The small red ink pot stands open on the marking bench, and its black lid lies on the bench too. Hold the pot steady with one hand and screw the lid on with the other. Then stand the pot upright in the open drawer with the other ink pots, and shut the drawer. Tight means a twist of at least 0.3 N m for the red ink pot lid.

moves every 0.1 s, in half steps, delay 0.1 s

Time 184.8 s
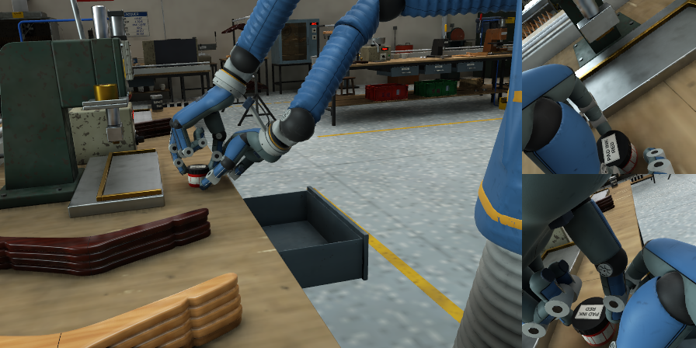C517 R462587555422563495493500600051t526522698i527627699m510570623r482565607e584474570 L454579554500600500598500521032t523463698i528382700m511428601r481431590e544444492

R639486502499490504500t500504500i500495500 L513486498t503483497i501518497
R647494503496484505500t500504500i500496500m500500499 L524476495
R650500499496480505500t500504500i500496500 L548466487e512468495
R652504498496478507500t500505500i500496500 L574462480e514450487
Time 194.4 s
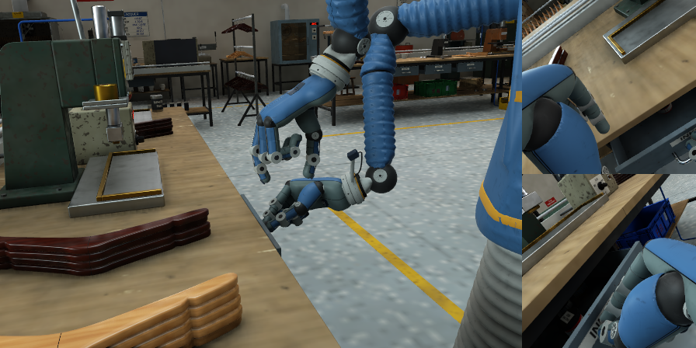C517 R497617536426546452446500584000t526564697i530586700m511571610r482566597e588495579 L511572503500600500598500521048t527476698i526374700m510430619r482436606e538411453

R448494487
R465494492
hold
R494496498
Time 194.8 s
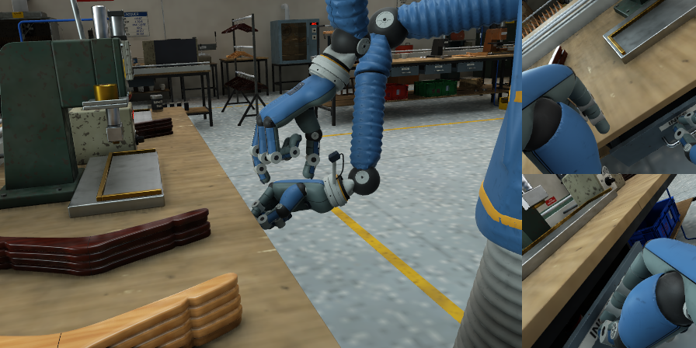C517 R488616533426547452446500584000t526564697i530586700m511571610r482566597e587495576 L511572503500600500598500521048t527476698i526374700m510430619r482436606e538411453

hold
hold
hold
hold
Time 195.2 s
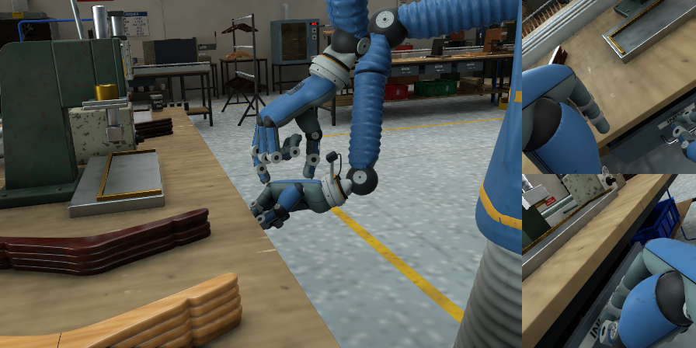C517 R488616533426547452446500584000t526564697i530586700m511571610r482566597e587495576 L511572503500600500598500521048t527476698i526374700m510430619r482436606e538411453

L504496501
hold
hold
hold
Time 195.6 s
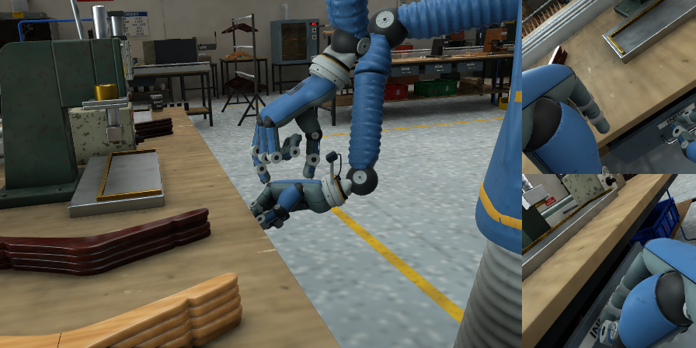C517 R488616533426547453446500584000t526564697i530586700m511571610r482566597e587495576 L512571503500600500598500521048t527476698i526374700m510430619r482436606e538411453

hold
R500496500
R498496499
R496496499
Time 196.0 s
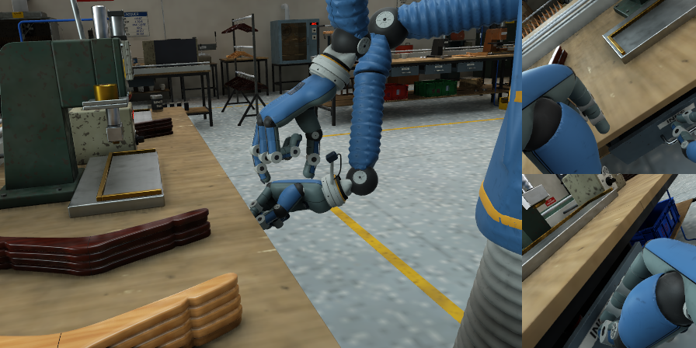C517 R488616533426547453446500584000t526564697i530586700m511571610r482566597e587495575 L512571503500600500598500521048t527476698i526374700m510430619r482436606e538411453

R496496499
R496496499
hold
R496496499
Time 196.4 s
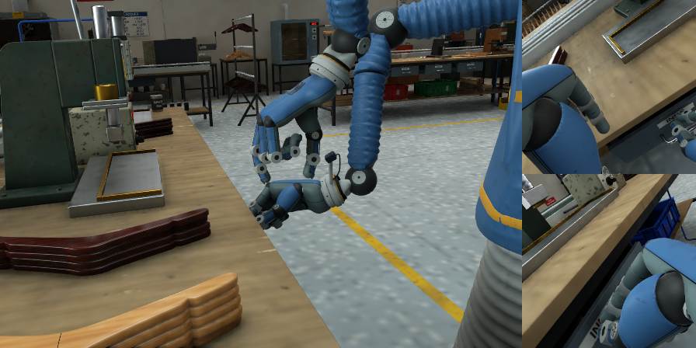C517 R487616533426547453446500584000t526564697i530586700m511571610r482566597e587496575 L512571503500600500598500521048t527476698i526374700m510430619r482436606e538411453

Ri501500500
R496496499
R496496499
hold
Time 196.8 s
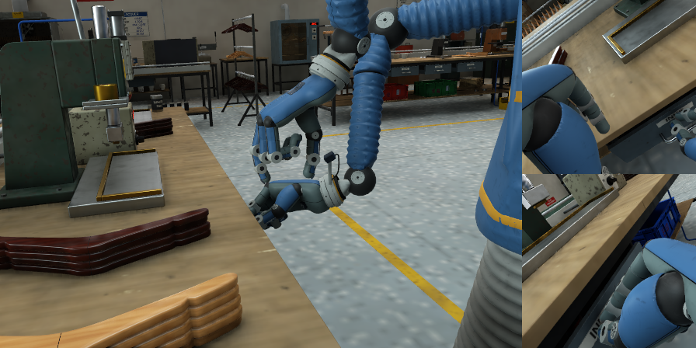C517 R486616533426547453446500584000t526564697i531586700m511571610r482566597e587496575 L512571503500600500598500521048t527476698i526374700m510430619r482436606e538411453

R496496499
hold
R496496499
R496496499
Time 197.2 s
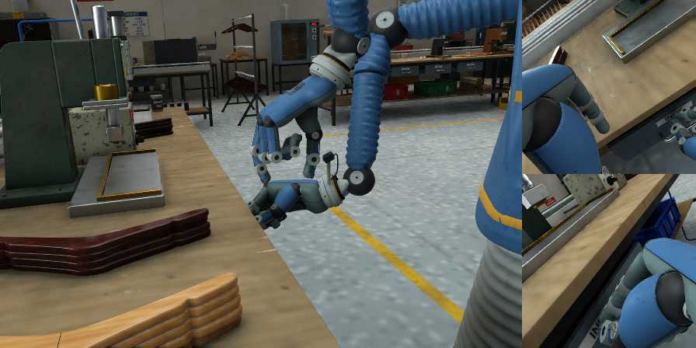C517 R486616533426547453446500584000t526564697i531586700m511571610r482566597e586496575 L512571503500600500598500521048t527476698i526374700m510430619r482436606e538411453

R496496499
R496496499
hold
R495496496 L502498501
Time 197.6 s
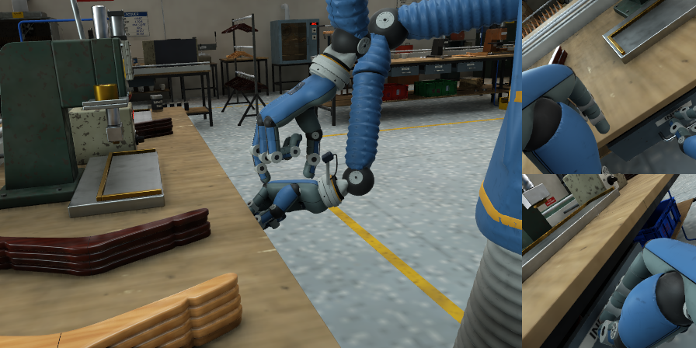C517 R485616533426547453446500584000t526564697i531586700m511571610r482566597e586496575 L512571503500600500598500521048t527476698i526374700m510430619r482436606e538411453

R493496496
hold
R502496499
Rt500502499
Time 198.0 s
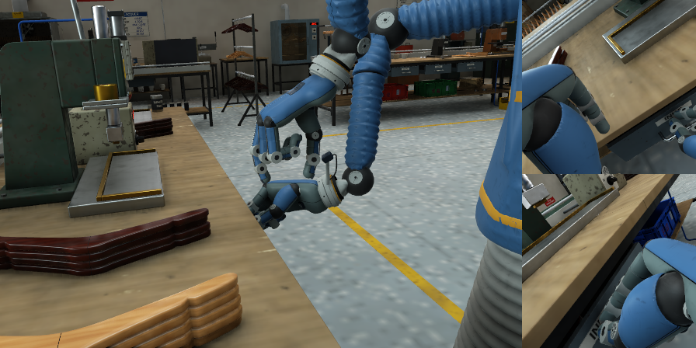C517 R485616533426547453447500585000t526563697i531585699m511571610r482566597e586496575 L512572503500600500598500521048t527476698i526374700m510430619r482436606e538412453

hold
hold
hold
hold
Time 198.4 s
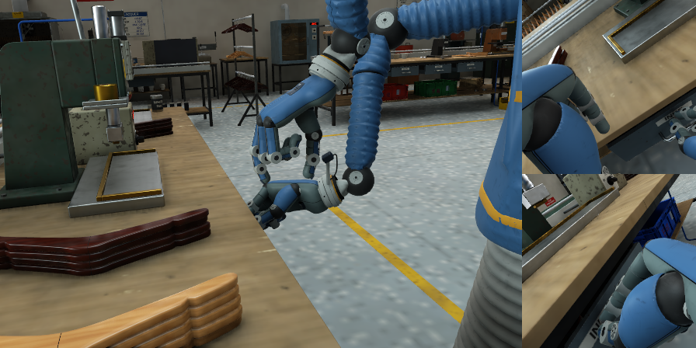C517 R485616533426547453446500584000t526564697i531586700m511571610r482566597e586496575 L511572503500600500598500521048t527476698i526374700m510430619r482436606e538411453

R514496502 L504496501
R529494506t500502500
R552490513t500495501i499506501m500500503r500500502
R574484519t500482501i497518501m500499507r500499506
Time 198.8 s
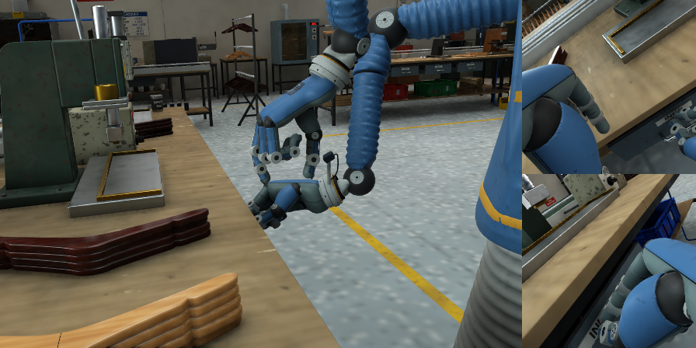C517 R489616533426547453446500584000t526563697i531588700m511571610r482566598e587495576 L511572503500600500598500521048t527476698i526374700m510430619r482436606e538411453

R587478523t500474500i496525500m499500509r500499509
R597476524t500478500i497521500m500500504
R593476523t500488500i498511499m500500503
R586476520
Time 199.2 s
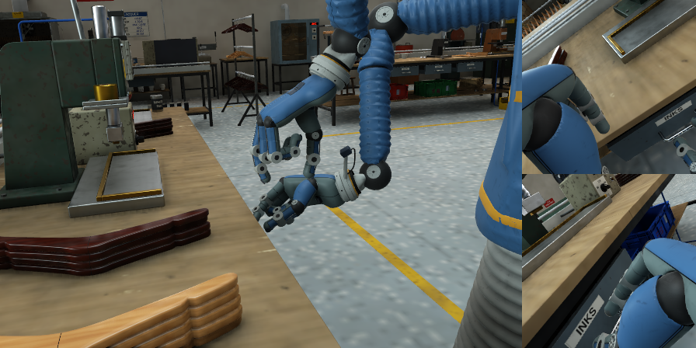C517 R501613537425548454447500585027t526539697i528612701m511570618r482565606e588490582 L512572503500600500598500521048t527476698i526374700m510430619r482436606e538411453

R570480516
R556484514t500501500
R535490508
R519494506
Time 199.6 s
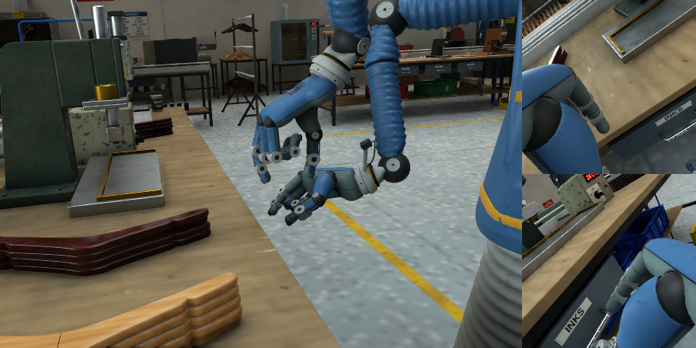C517 R512610540425547453447500585028t526537698i527613700m511570619r482565606e590488586 L512572503500600500598500521048t527476698i526374700m510430619r482436606e538411453

hold
hold
hold
hold
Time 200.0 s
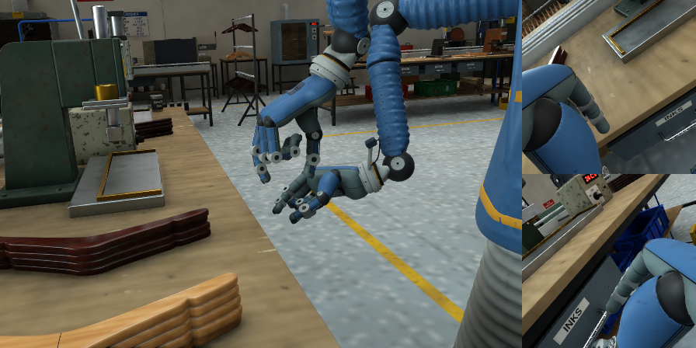C517 R513610540426547453446500584028t526537698i527613700m511570619r482565606e590488587 L512572503500600500598500521048t527476698i526374700m510430619r482436606e538411453

hold
hold
R504496501
hold
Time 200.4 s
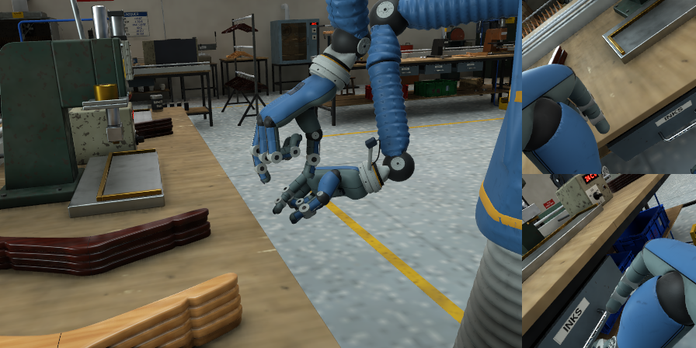C517 R513610540426547453446500584028t526537698i527613700m511570619r482565606e590488587 L512572503500600500598500521048t527476698i526374700m510430619r482436606e538411453

hold
hold
hold
hold
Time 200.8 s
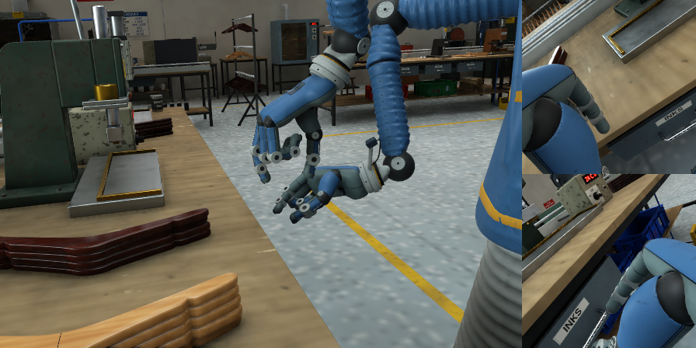C517 R513610540426547453446500584028t526537698i527613700m511570619r482565606e590488587 L512572503500600500598500521048t527476698i526374700m510430619r482436606e538411453

hold
hold
hold
hold
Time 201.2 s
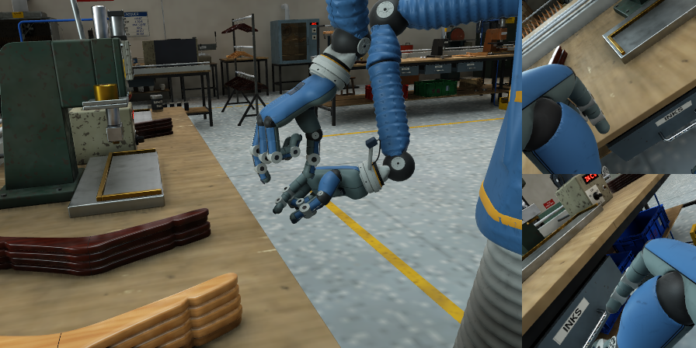C517 R513610540426547453446500584028t526537698i527613700m511570619r482565606e590488587 L512572503500600500598500521048t527476698i526374700m510430619r482436606e538411453

hold
hold
hold
hold
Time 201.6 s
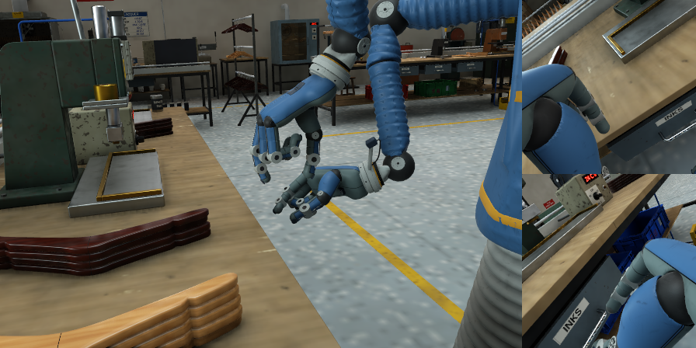C517 R513610540426547453446500584028t526537698i527613700m511570619r482565606e590488587 L512572503500600500598500521048t527476698i526374700m510430619r482436606e538411453

hold
hold
hold
hold
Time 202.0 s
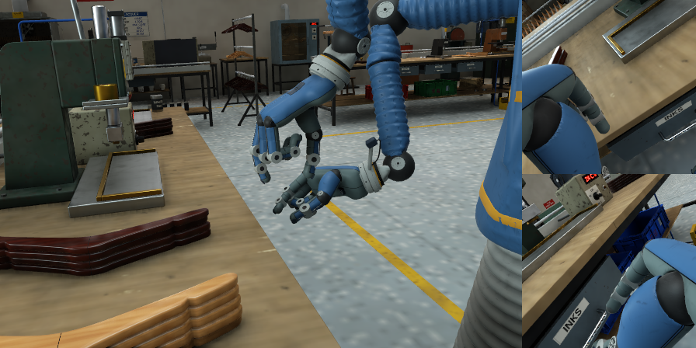C517 R513610540426547453446500584028t526537698i527613700m511570619r482565606e590488587 L512572503500600500598500521048t527476698i526374700m510430619r482436606e538411453

done
